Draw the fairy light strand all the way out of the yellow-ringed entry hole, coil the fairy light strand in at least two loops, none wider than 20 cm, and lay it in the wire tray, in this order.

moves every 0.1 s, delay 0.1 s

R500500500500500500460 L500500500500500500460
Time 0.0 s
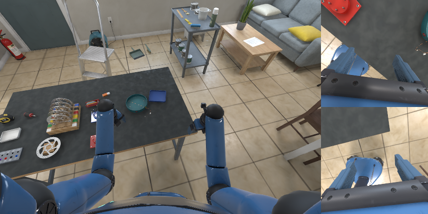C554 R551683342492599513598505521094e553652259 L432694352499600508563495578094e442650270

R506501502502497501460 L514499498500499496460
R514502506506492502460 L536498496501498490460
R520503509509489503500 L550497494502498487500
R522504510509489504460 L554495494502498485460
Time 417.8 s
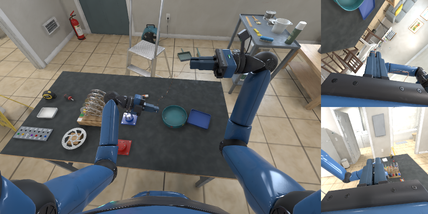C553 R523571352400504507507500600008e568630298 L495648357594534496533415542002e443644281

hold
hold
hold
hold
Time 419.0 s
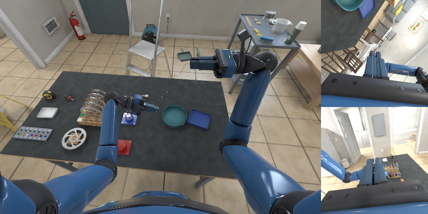C553 R523571352400504507507500600008e568630298 L495648357594534496533415542002e443644281

hold
hold
hold
hold
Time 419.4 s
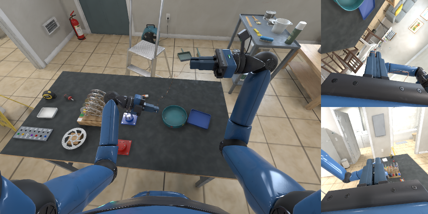C553 R523571352400504507507500600008e568630298 L495648357594534496533415542002e443644281

hold
hold
hold
hold
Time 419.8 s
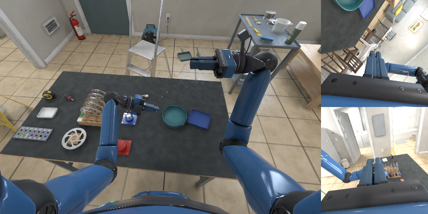C553 R523571352400504507507500600008e568630298 L495648357594534496533415542002e443644281

hold
hold
hold
hold
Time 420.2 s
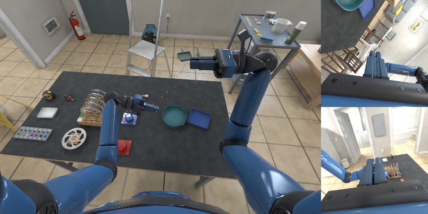C553 R523571352400504507507500600008e568630298 L495648357594534496533415542002e443644281

hold
hold
hold
R495493502 L500504497
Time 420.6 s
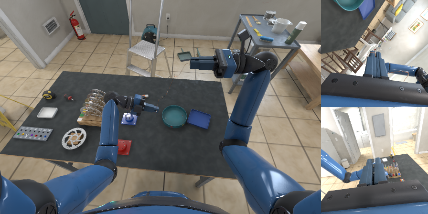C553 R523571352400504507507500600008e568630298 L495648357594534496533415542002e443644281

R489487505 L500508495
R486484506 L499509495
R485484506 L497508495
R485485506 L497507495
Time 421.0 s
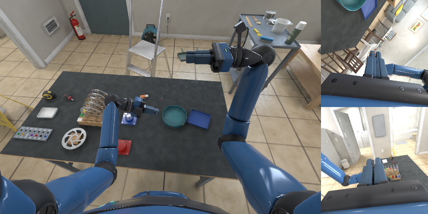C553 R519566354400504507507500600008e566627302 L495651355594534496533415542002e443645279

R487486505 L497507495
R490488504 L498506496
R492491503 L498504497
R496495502 L499502498
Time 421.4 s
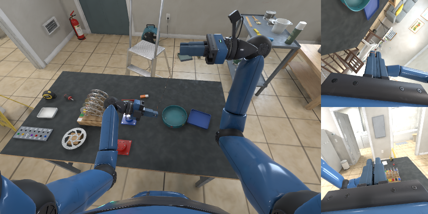C553 R514561356400504507507500600008e564623307 L494653354594534496532415542002e443646277

hold
hold
R500500499
hold
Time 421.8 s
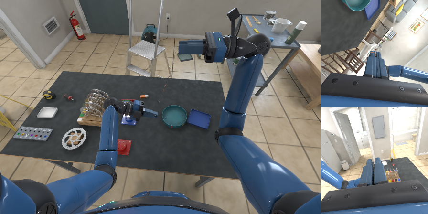C553 R513559357400504507507500600008e563623307 L494654353594534496533415542002e443646276

hold
hold
hold
hold
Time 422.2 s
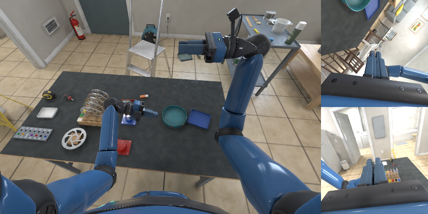C553 R513560357400504507507500600008e563623307 L494654353594534496533415542002e443646276

hold
hold
hold
hold
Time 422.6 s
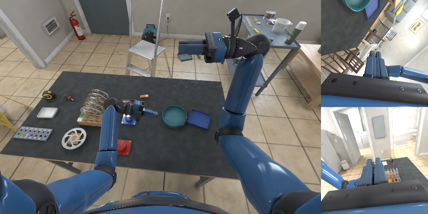C553 R513560357400504507507500600008e563623307 L494654353594534496533415542002e443646276

hold
hold
hold
hold
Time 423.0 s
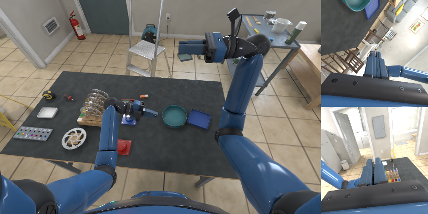C553 R513560357400504507507500600008e563623307 L494654353594534496533415542002e443646276

hold
hold
hold
hold
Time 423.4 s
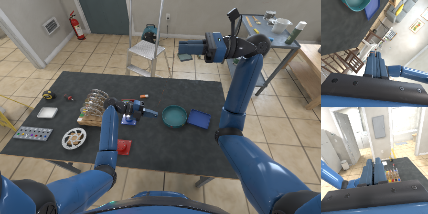C553 R513560357400504507507500600008e563623307 L494654353594534496533415542002e443646276

hold
hold
hold
hold
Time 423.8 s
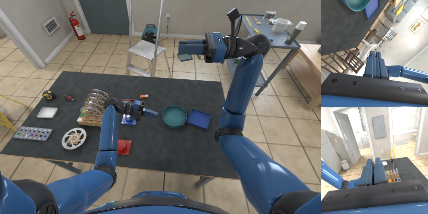C553 R513560357400504507507500600008e563623307 L494654353594534496533415542002e443646276

hold
hold
hold
hold
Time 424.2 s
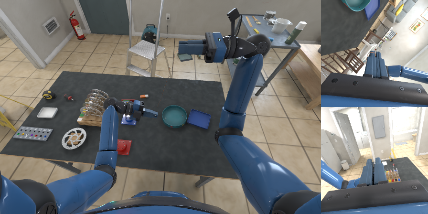C553 R513560357400504507507500600008e563623307 L494654353594534496533415542002e443646276

hold
hold
hold
hold
